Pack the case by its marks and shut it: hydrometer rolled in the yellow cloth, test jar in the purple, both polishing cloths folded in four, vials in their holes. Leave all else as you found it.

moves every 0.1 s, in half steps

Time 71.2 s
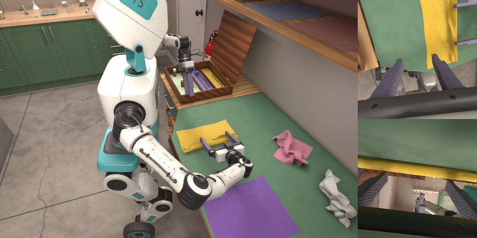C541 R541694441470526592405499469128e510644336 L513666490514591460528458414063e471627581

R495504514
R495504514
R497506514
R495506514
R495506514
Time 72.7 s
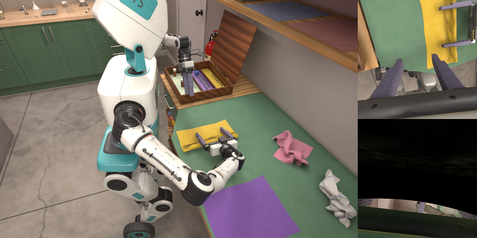C541 R537699453469526592405499469128e513649341 L513666490514591460528458414063e471626581

R498506504
hold
hold
hold
hold
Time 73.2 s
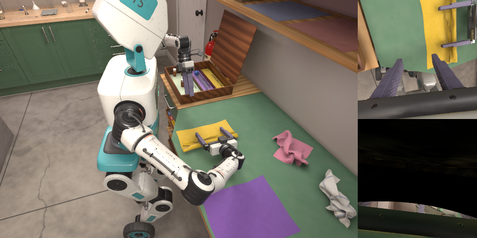C541 R537699454469526592405498469128e513649341 L513666490514591460528458414063e471627581

hold
hold
R500498500500500500500
R500492498
R502484498502498496500
R502476494
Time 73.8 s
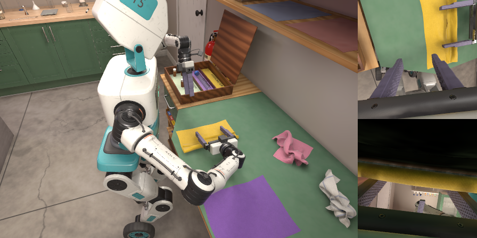C541 R537697454469526591405499468128e513648341 L513666490514591460528458414063e471627581

R504472490
R507480478502500500500
R510490465
R514496459
R514498459
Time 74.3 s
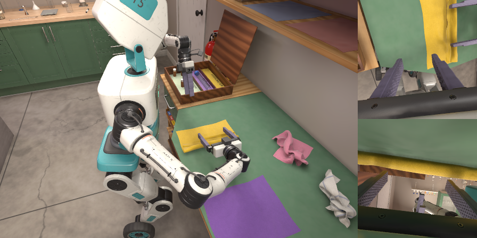C541 R540693446469526592405500468128e511645337 L513666490514591460528458414063e471626581

R512504465
R509508474
R505512486
R502512494
R500508498
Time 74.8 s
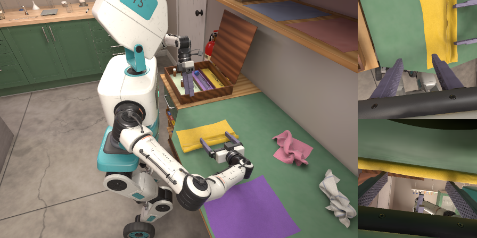C541 R542695441469525592405500468128e509646336 L513666490514591460528458414063e471627581

R500504500
hold
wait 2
R500504500
R500506498
R500506498
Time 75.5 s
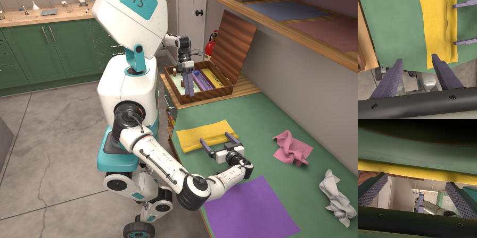C541 R541695441469525592405499468128e510647336 L513666490514591460528458414063e471626581

R500508498
hold
hold
R500506498
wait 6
R500506502
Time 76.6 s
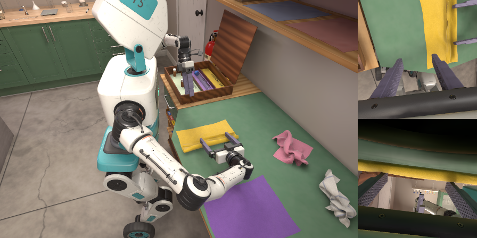C541 R541696441469525592405498468128e510647336 L513666490514591460528458414063e471627581

R496508508
R495508512
R495510514
R495510514
R495510514
